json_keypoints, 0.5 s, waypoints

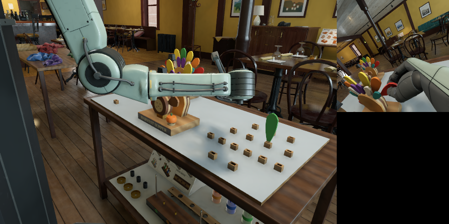R 494 273 182, -58 67 -46, 75 66 3, 1, tips 20 45 148, 31 66 150, 9 65 150, -13 51 68. Base. Camera 370 -538 420, -2 93 -38, 100 2 1
{"arm": {"points": [563.5, 192.0, 237.3, 486.3, 266.1, 182.1, 501.7, 279.8, 182.7], "thumb": [20.0, 45.4, 148.2], "index": [31.2, 65.6, 149.6], "middle": [8.8, 64.5, 149.9], "ring": [-13.4, 50.8, 67.8]}, "base": [0.0, 0.0, 0.000]}

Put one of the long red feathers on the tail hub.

{"arm": {"points": [556.8, 199.3, 232.7, 479.8, 273.6, 177.5, 495.0, 287.0, 178.1], "thumb": [21.6, 63.5, 141.2], "index": [28.5, 56.9, 145.8], "middle": [7.6, 54.8, 145.1], "ring": [-13.3, 50.1, 68.4]}}
